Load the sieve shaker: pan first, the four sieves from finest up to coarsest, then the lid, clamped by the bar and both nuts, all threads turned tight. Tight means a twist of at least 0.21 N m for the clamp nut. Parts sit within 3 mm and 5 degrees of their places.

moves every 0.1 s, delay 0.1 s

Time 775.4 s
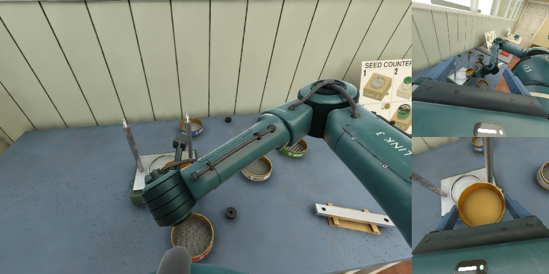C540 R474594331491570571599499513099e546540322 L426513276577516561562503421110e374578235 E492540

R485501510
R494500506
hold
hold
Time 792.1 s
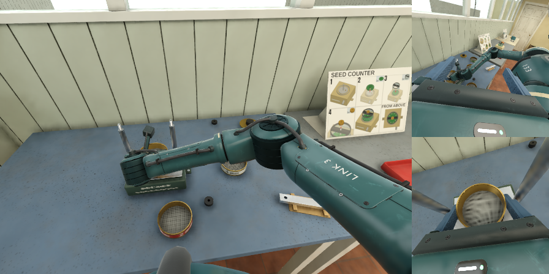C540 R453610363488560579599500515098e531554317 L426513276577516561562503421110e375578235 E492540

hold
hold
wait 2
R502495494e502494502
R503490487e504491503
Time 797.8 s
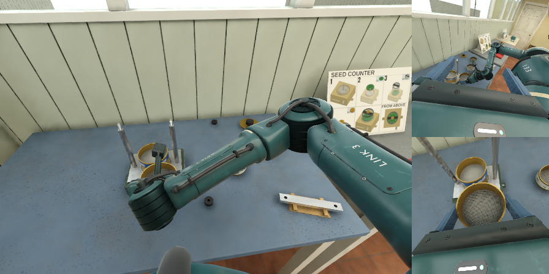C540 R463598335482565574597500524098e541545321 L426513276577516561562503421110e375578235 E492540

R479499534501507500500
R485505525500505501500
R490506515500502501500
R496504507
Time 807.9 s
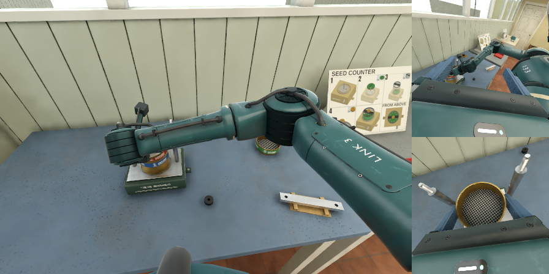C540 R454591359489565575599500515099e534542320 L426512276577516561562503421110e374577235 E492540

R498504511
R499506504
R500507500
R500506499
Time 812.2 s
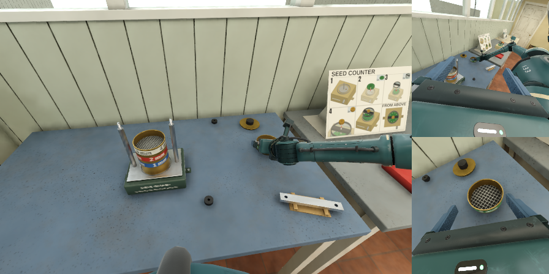C540 R563620389510559580599500488110e606548302 L426512276577516561562503421110e374577235 E492540

R502501502
hold
hold
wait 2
R500503503
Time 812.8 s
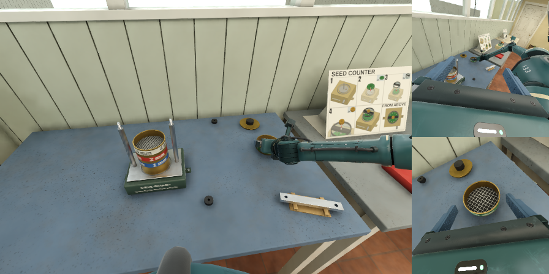C540 R563621390510559580599500488110e605548302 L426512276577516561562503421110e374577235 E492540

R501506507
R502510512
R503513514
R503515514
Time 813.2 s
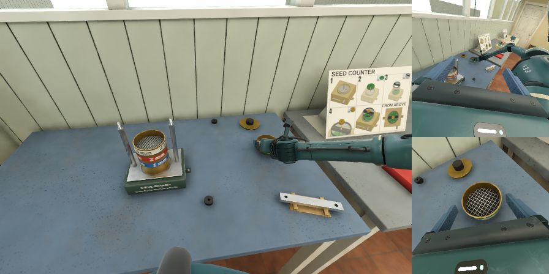C540 R564625394510559580599500488110e602551305 L426512276577516561562503421110e374577235 E492540

R502513514
R501510511
R501507507
R501503504
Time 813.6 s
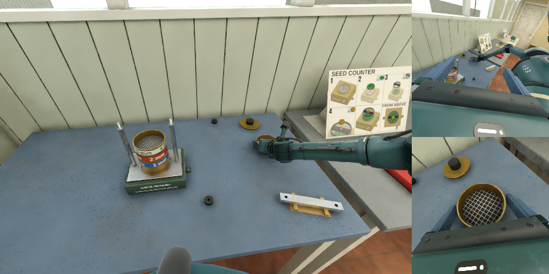C540 R565629399510559580599500488110e598554307 L426512276577516561562503421110e374577235 E492540

hold
R500500500
hold
R500500499500500501475
hold
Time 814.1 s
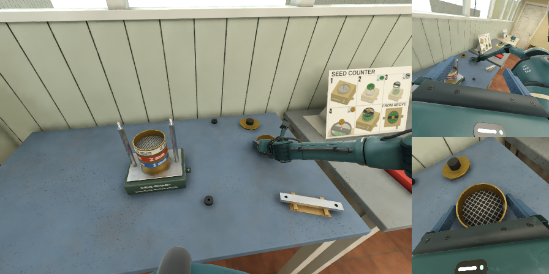C540 R565629399510559580599500488110e598554307 L426512276577516561562503421110e374577235 E492540

hold
hold
hold
hold
R500494500
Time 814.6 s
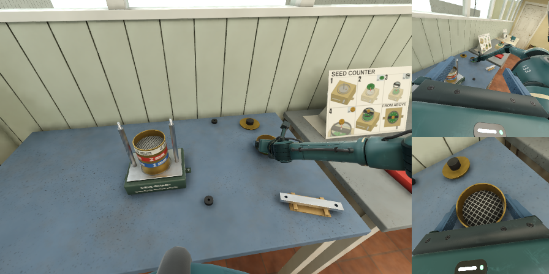C540 R565629399510559580599501488099e599554307 L426512276577516561562503421110e374577235 E492540

R499487499
R495481494
R488478487500499500500
R480473478500498500500e509485496
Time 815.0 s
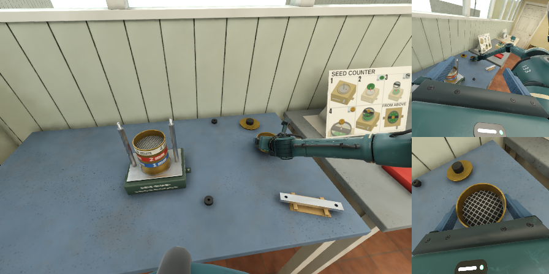C540 R562622396509559580599501488099e601550305 L426512276577516561562503421110e374577235 E492540

R474471472500497500500e510483495
R469471469e506487497
R466471468500498500500e501490500
R465472468500497500500e497489503
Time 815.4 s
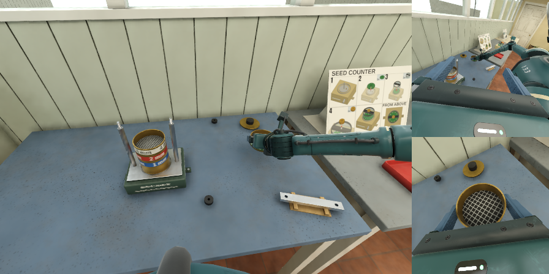C540 R549609383506559580600501492099e604544304 L426512276577516561562503421110e374577235 E492540

R464474469500497500500
R462475470500497500500
R460475470500497500500
R459476472500498500500
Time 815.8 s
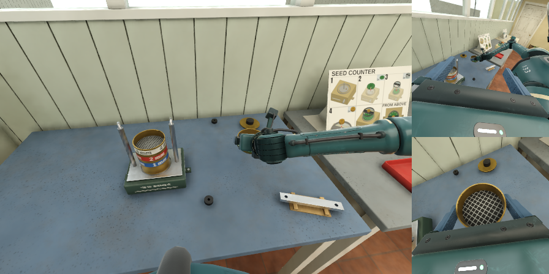C540 R533598369503559581600501496099e600540307 L426512276577516561562503421110e374577235 E492540

R457477472500497500500
R456479474500497500500
R455480475500497500500e465490519
R454481477500497500500
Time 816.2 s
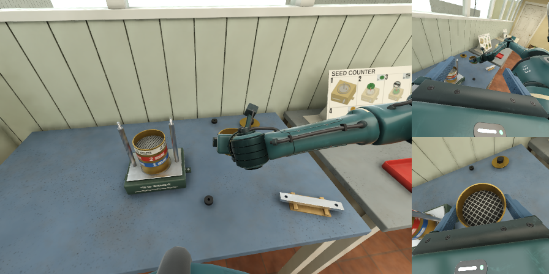C540 R514588358499559581600501501099e587537315 L426512276577516561562503421110e374577235 E492540

R453482478500497500500
R452484480500497500500
R450486483500497500500
R448488487500496500500
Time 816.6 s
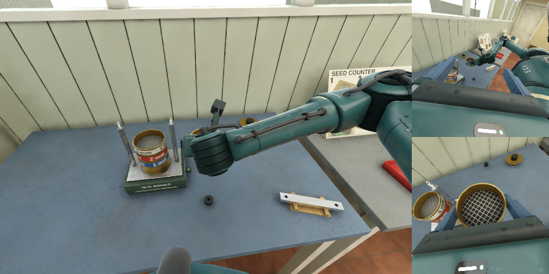C540 R493581349496560580600501505099e567534321 L426512276577516561562503421110e374577235 E492540

R446491490500496500500
R445495494500496500500
R446499499500495500500
R451504505500495501500
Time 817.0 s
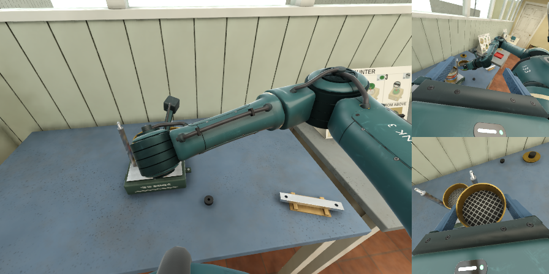C540 R466579346490560579599500512099e546534322 L426512276577516561562503421110e374577235 E492540

R459507510500496501500
R472507510
R483506508501498500500
R493504505
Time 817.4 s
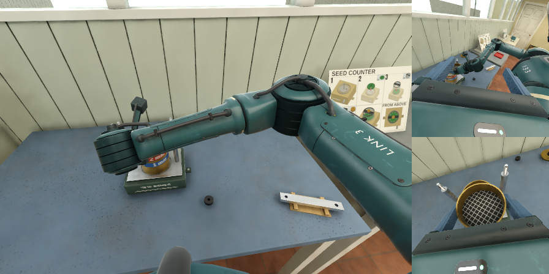C540 R456582350488560579599500515099e535537320 L426512276577516561562503421110e374577235 E492540

hold
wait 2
R500500500
hold
R499500504
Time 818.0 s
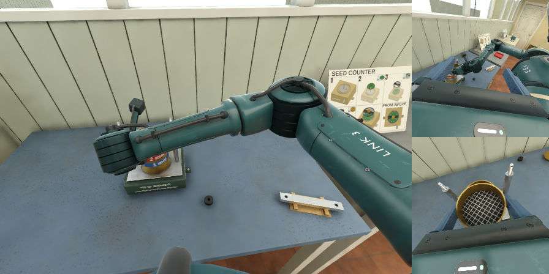C540 R455582350488560579599500515099e535537320 L426512276577516561562503421110e374577235 E492540

R498501510
R497502516
R496502520e500500500
R496503522499500501500e498500500
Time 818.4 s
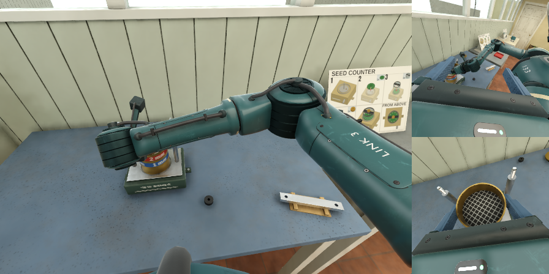C540 R454583355488560579599500515099e535538320 L426512276577516561562503421110e374577235 E492540

R496503521e498500499
R497504515
R498505507
R499507501
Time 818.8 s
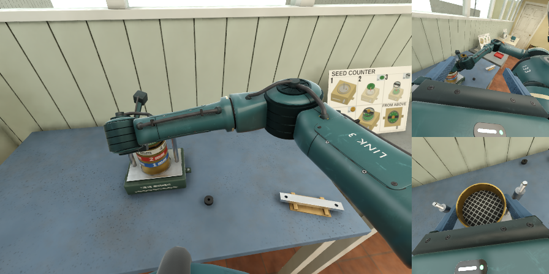C540 R453585363487560579599501515099e534538320 L426512276577516561562503421110e374577235 E492540

R500507500
R500505500
hold
hold
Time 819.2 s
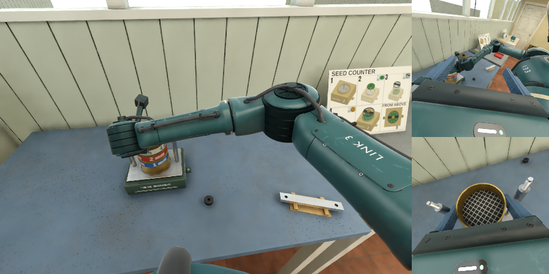C540 R453587363487560579599501515099e533540320 L426512276577516561562503421110e374577235 E492540

R501500499
hold
hold
hold
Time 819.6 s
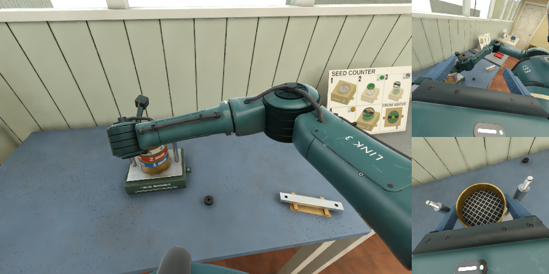C540 R453587363487560579599501515099e534540320 L426512276577516561562503421110e374577235 E492540

R501500500500500500510
R501500500500500500506
R500500500
hold
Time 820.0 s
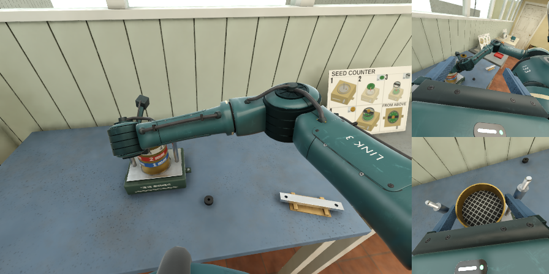C540 R453587363487560579599501515105e534540320 L426512276577516561562503421110e374577235 E492540

hold
hold
R501496495
R502492489
R503488484
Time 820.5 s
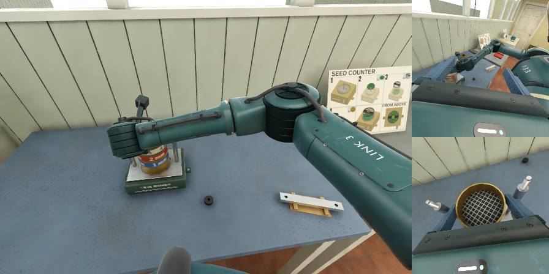C540 R453586361487560579599501515105e534539320 L426512276577516561562503421110e374577235 E492540

R504485480
R505486483
R508487487
R518487489
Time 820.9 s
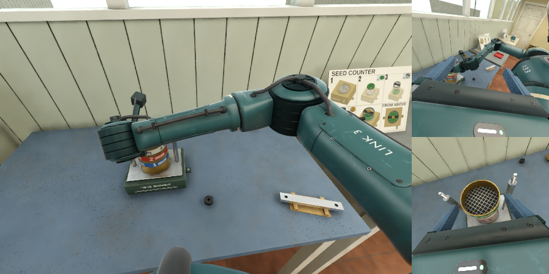C540 R455580354487560579599501515105e537535321 L426512276577516561562503421110e374577235 E492540

R526486490
R532489492
R532494494
R525497496
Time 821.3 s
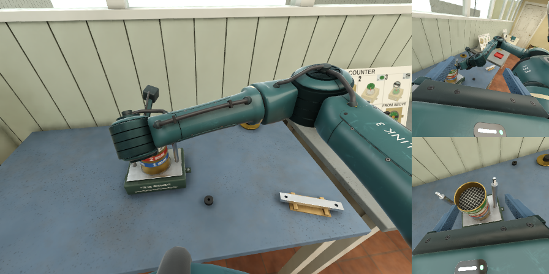C540 R467575350487560579599502515105e548532322 L426512276577516561562503421110e374577235 E492540

R516499498
R508500499
hold
hold
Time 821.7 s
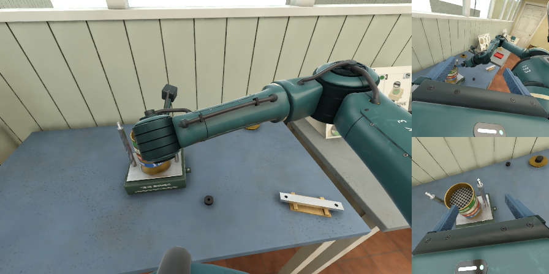C540 R473574349487560579599501515105e553532322 L426512276577516561562503421110e374577235 E492540

hold
B505500500
B516500500
B532500500
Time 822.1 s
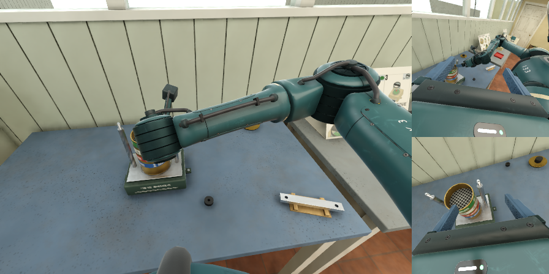C540 R473574349487560579599501515105e552532323 L426512276577516561562503421110e374577236 E492540

B544500500
B551500500
B549500500
B541500501
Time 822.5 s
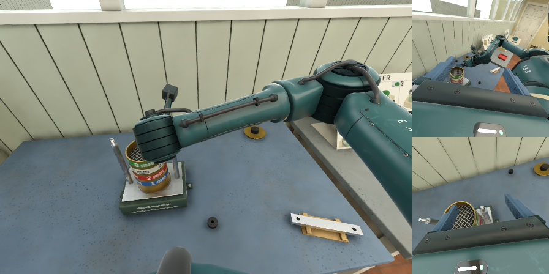C540 R473575349487560579599501515105e553532320 L426512276577516561562503421110e374577232 E492540

B528500501
B512500500
hold
hold
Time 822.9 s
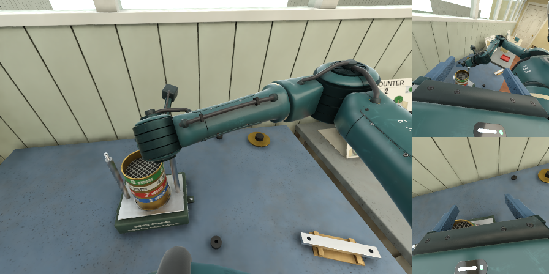C540 R473574349487560579599501515105e553532323 L426512276578516561561503421110e374577235 E492540

hold
hold
hold
hold
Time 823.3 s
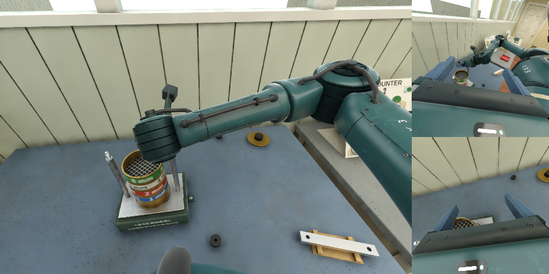C540 R473575349487560579599501515105e553532322 L426512276577516561562503421110e374577235 E492540

R507498501500501500461
R515497503
R526496505500502500500
R536495506500504500500
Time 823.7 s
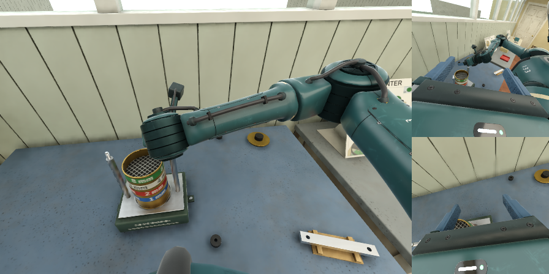C540 R479573350489560579599501513087e559531322 L426512276577516561562503421110e374577235 E492540

R545497508500505500500
R549500511500505499500
R550505515500505499500
R548510519500505500500
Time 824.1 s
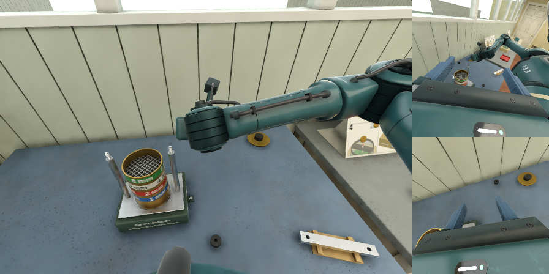C540 R500573355495560580600501506066e577531319 L426512276577516561562503421110e374577235 E492540

R546515522500505500500
R543519524500505499500
R539522525500505499500
R537524527500504500500
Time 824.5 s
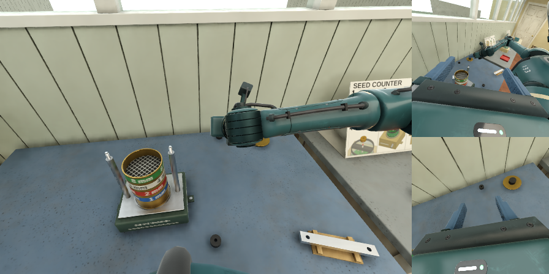C540 R519581366501560580600500499066e592535313 L426512276577516561562503421110e374577235 E492540

R534527528500503500500
R533529528501503500500e514508491
R531530529501503500500e510509493
R529530529500503500500
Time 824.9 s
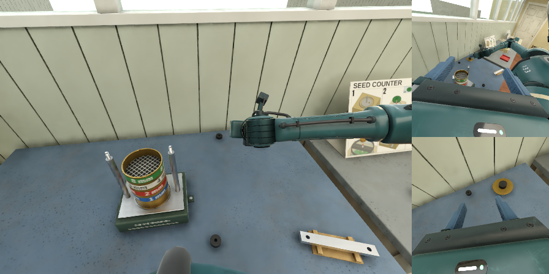C540 R533594378505559581600500494066e598540309 L426512276577516561562503421110e374577235 E492540

R528531529500503500500
R528532530500503500500
R528532530
R527531528500502500500
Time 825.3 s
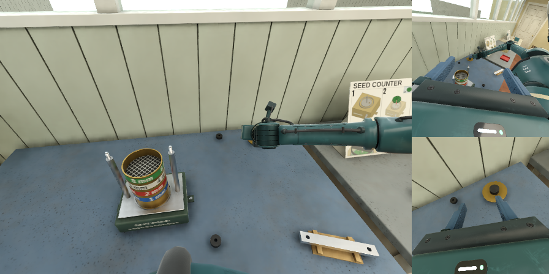C540 R546608391508559580599500490066e599546308 L426512276577516561562503421110e374577235 E492540

R525528525
R521524521501501501500
R515517515
R509510510
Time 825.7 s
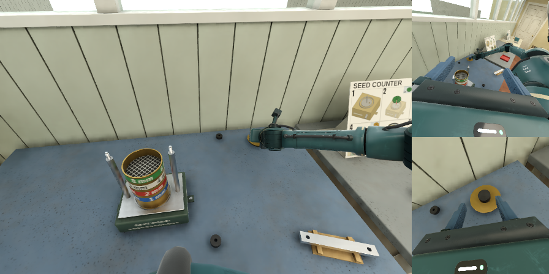C540 R556619401509559580599500488066e597551308 L426512276577516561562503421110e374577235 E492540

R504504505
hold
hold
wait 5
R501503502
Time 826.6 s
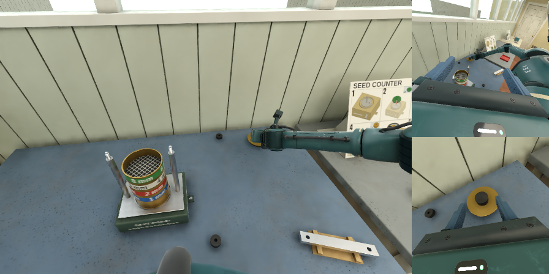C540 R557620402509559580599500488066e597552309 L426512276577516561562503421110e374577235 E492540

R501507505
R501512509
R502514512500501499500
R502514513
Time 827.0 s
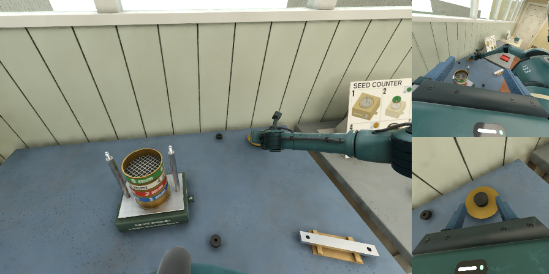C540 R558624405510559580599500488066e593554310 L426512276577516561562503421110e374577235 E492540

R501513513
R501510510
R501506507
R501503503
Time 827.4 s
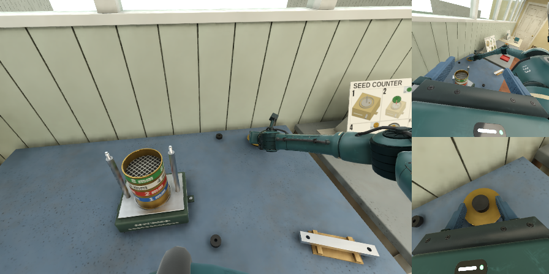C540 R558629410511559580599500487066e588557312 L426512276577516561562503421110e374577235 E492540

hold
hold
R500500500500500500460
R500500500500500500460
R500500500500500500460
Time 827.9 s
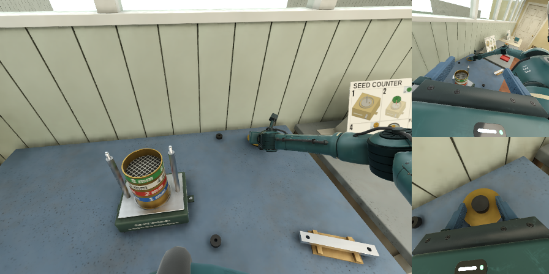C540 R558629410511559580599500487054e588558312 L426512276577516561562503421110e374577235 E492540

hold
hold
hold
hold
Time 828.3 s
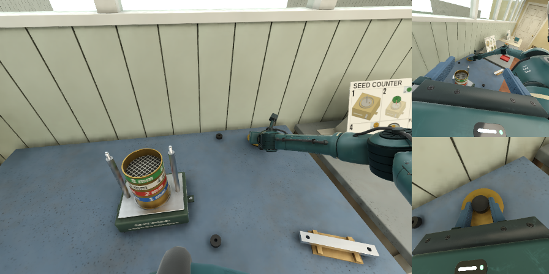C540 R558629410511559580599500487036e588558312 L426512276577516561562503421110e374577235 E492540

hold
R500495500
R500490500
R500484500
R500481500
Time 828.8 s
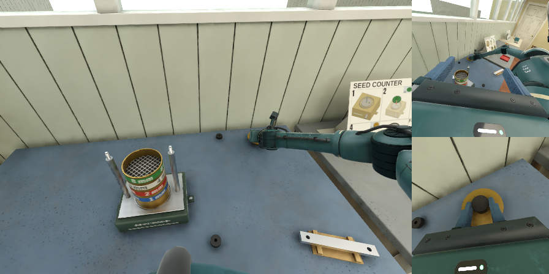C540 R558625410511559580599500487036e589555312 L426512276577516561562503421110e374577235 E492540

R500483500
R500488500
R500494500
hold
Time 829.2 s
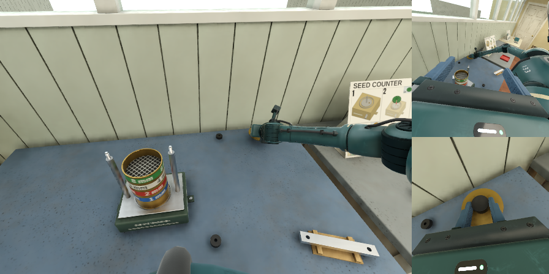C540 R558620410511559580599500487036e591552312 L426512276577516561562503421110e374577235 E492540

hold
B498500500
B490500500
B476500500
B461500500
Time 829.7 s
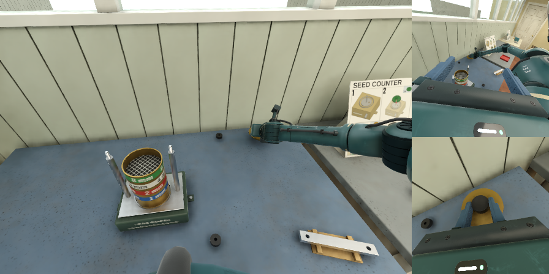C540 R558620410511559580599500487036e592552309 L426512276577516561562502421110e374577232 E492540

B451500499
B449500499
R500499500 B455500500
B467500500
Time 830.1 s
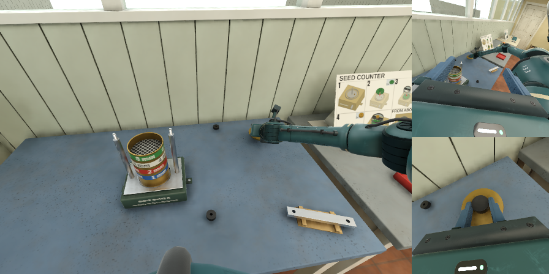C540 R558619410510558580599500487036e591553312 L426512276577516561562503421110e374577235 E492540

B484500500
hold
hold
hold
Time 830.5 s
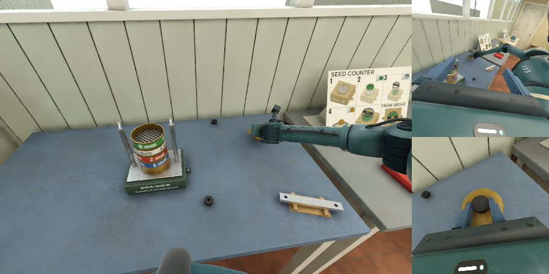C540 R558620410511559580599500487036e591552311 L426512276577516561562503421110e374577234 E492540

hold
hold
hold
R495496496
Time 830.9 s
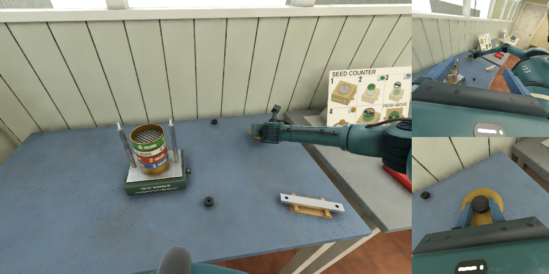C540 R558620410511559580599500487036e591552312 L426512276577516561562503421110e374577235 E492540

R489492490500499500500
R481487483500498500500
R475484476500498500500
R469481469500498500500
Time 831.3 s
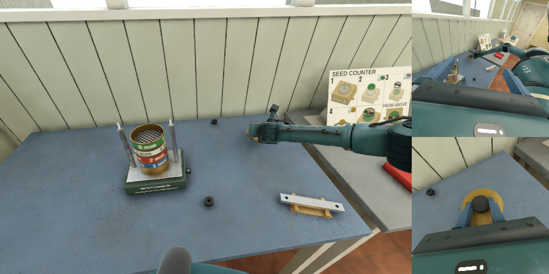C540 R550615403509559580599500490036e594550311 L426512276577516561562503421110e374577235 E492540

R466479466500497500500
R465478465500497500500
R465479465500498500500
R464478465500498500500
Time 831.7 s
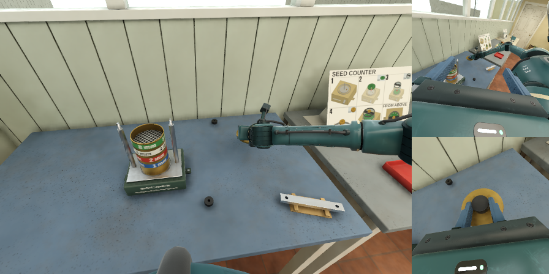C540 R535605388506559581600500493036e595547310 L426512276577516561562503421110e374577235 E492540

R464478465500497500500e490490507
R464477465500497500500
R464477465500497500500
R464477466500497500500
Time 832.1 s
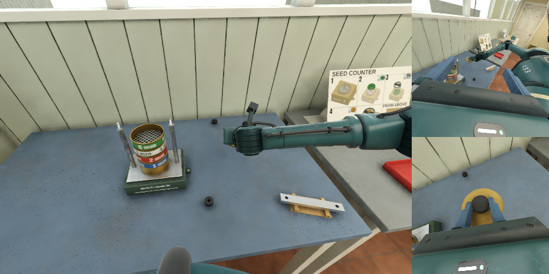C540 R520595372502559581600500498036e590543314 L426512276577516561562503421110e374577235 E492540

R463477467
R462477468500498500500
R462477469500497500500
R461477470500497500500
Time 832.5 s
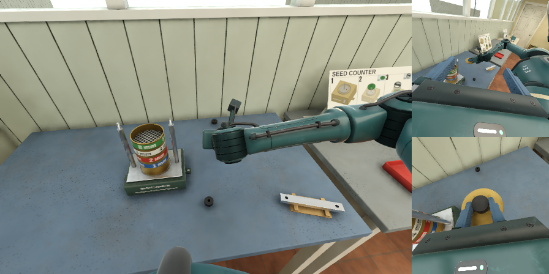C540 R504585358499559581600500502036e578540319 L426512276577516561562503421110e374577235 E492540

R460477471500497500500e461488510 Le500499500
R458477474500497500500
R456479477500497500500
R454481481500496500500
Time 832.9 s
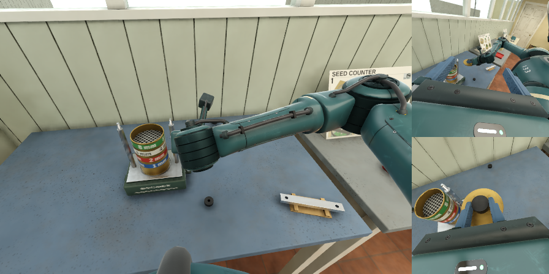C540 R485575346495559581600500506036e560536322 L426512276577516561562503421110e374577235 E492540

R452484487500496500500
R451490497500496500500
R454497507500496500500
R461504517500496500500
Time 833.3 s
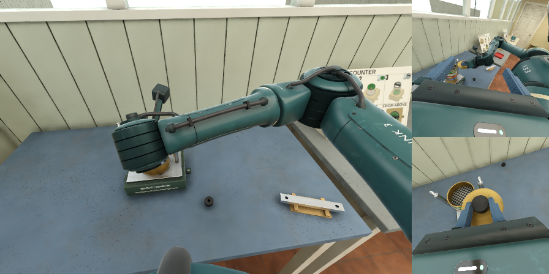C540 R464571344491560580599499511036e541534321 L426512276577516561562503421110e374577235 E492540

R469509523
R479510520501498501500
R489507514501498501500
R496504508
